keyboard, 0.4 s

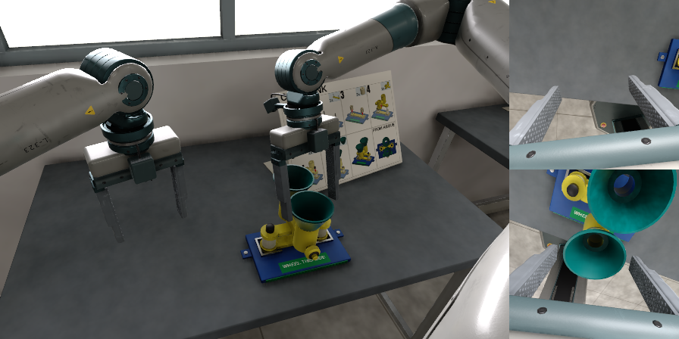R 127 456 485, 17 95 -26, 85 -1 53, 110. L -170 432 405, 1 100 0, 85 -1 53, 102. Camera 638, 2 61 79, 100 -3 0

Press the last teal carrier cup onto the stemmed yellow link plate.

R> a27 r33 s52 i5 j3
